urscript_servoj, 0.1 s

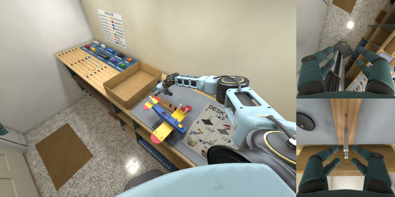R joints 70 46 -98 64 -84 33 74, 638 -288 98, 46 26 -85, -49 87 0, 30, tips 19 -23 131, 19 23 131, -19 23 131, -19 -23 131. L joints 126 85 -101 120 -74 110 1, 360 356 414, 0 0 -100, 81 -59 0, 56, tips 19 36 131, 19 -36 131, -19 -36 131, -19 36 131. Torso joints 855. Base. Head -21 50. Camera 126 -27 701, 59 -23 -77, -35 -94 0
servoj([1.2244, 0.8021, -1.7034, 1.1216, -1.4674, 0.5723, 1.2939]) # right
rq_move(186) # right
set_thumb([0.019, -0.023, 0.131]) # right
set_index([0.019, 0.023, 0.131]) # right
set_middle([-0.019, 0.023, 0.131]) # right
set_ring([-0.019, -0.023, 0.131]) # right
servoj([2.2072, 1.4764, -1.7544, 2.0859, -1.2866, 1.9252, 0.0213]) # left
rq_move(127) # left
set_thumb([0.019, 0.036, 0.131]) # left
set_index([0.019, -0.036, 0.131]) # left
set_middle([-0.019, -0.036, 0.131]) # left
set_ring([-0.019, 0.036, 0.131]) # left
set_torso([0.855])
set_base([0.000, 0.000, 0.0000])
set_head([-0.3612, 0.8799])

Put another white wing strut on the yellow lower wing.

servoj([1.2239, 0.8001, -1.7032, 1.1182, -1.4668, 0.5725, 1.2926]) # right
rq_move(191) # right
set_thumb([0.019, -0.021, 0.131]) # right
set_index([0.019, 0.020, 0.131]) # right
set_middle([-0.019, 0.021, 0.131]) # right
set_ring([-0.019, -0.020, 0.131]) # right
servoj([2.2069, 1.4758, -1.7547, 2.0851, -1.2867, 1.9249, 0.0210]) # left
rq_move(125) # left
set_thumb([0.019, 0.037, 0.131]) # left
set_ring([-0.019, 0.037, 0.131]) # left
